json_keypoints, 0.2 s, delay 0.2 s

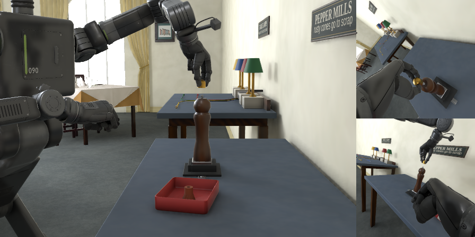R 279 35 165, -9 65 -75, 57 65 50, 0, tips 21 44 80, 17 48 124, 6 43 75, -10 41 66, -22 39 60. L 462 280 289, 0 0 -100, -1 -100 0, 17, tips 16 -32 123, 24 -65 125, 6 -63 124, -10 -43 56, -22 -42 51. Base. Camera 975 -862 355, -46 88 -14, 89 46 -1
{"right": {"points": [290.6, -43.1, 254.9, 273.8, 28.8, 159.8, 285.2, 41.9, 169.8], "thumb": [20.8, 44.1, 80.4], "index": [17.2, 47.8, 124.5], "middle": [5.8, 43.2, 74.7], "ring": [-10.3, 40.6, 66.4], "little": [-22.4, 38.9, 59.5]}, "left": {"points": [462.0, 280.5, 409.3, 461.8, 261.6, 289.4, 462.3, 298.5, 289.2], "thumb": [15.6, -32.2, 123.1], "index": [24.1, -64.7, 125.0], "middle": [5.6, -63.5, 124.1], "ring": [-10.1, -43.1, 55.7], "little": [-21.8, -41.9, 50.7]}, "base": [0.0, 0.0, 0.000]}

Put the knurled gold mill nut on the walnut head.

{"right": {"points": [291.4, -43.6, 254.8, 274.5, 28.4, 159.8, 285.9, 41.5, 169.8], "thumb": [20.7, 44.2, 80.5], "index": [16.4, 47.6, 124.3], "ring": [-10.2, 40.5, 66.9], "little": [-22.4, 38.9, 59.4]}, "left": {"points": [461.7, 282.7, 395.1, 461.7, 271.9, 275.1, 461.8, 294.2, 275.2], "thumb": [17.2, -45.2, 119.1], "index": [22.9, -56.2, 122.7], "middle": [5.5, -58.3, 122.2], "ring": [-10.2, -43.4, 55.6], "little": [-21.3, -41.4, 51.1]}, "base": [0.0, 0.1, 0.000]}
